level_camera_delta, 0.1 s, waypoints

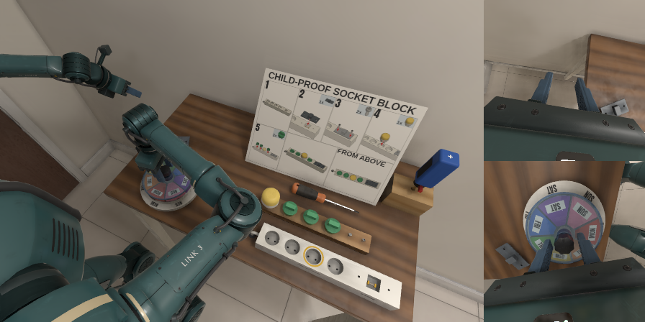R -231 614 397, 0 100 0, -26 0 -96, 46. L -385 567 695, 28 81 52, 88 0 -48, 42. Base. Camera 692, -1 82 57, 100 1 0

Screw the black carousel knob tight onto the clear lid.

R500500500500426500500 L499500500500501499500 B500500500
